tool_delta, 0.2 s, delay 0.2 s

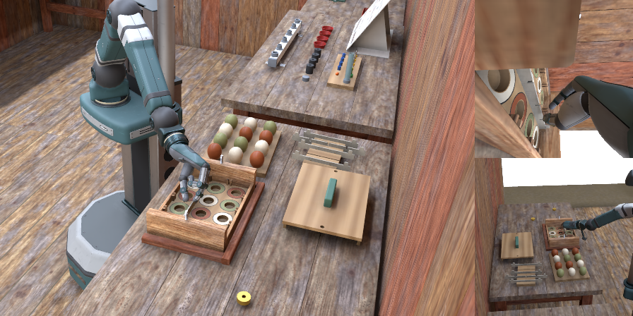R -70 801 1064, -9 65 -76, 87 -31 -37, 5, tips 15 33 124, 16 61 125, 7 44 71. Base. Camera 858, 3 54 84, 100 -6 0

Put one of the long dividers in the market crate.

R446524449500500500499t500500500i501500500m500500503
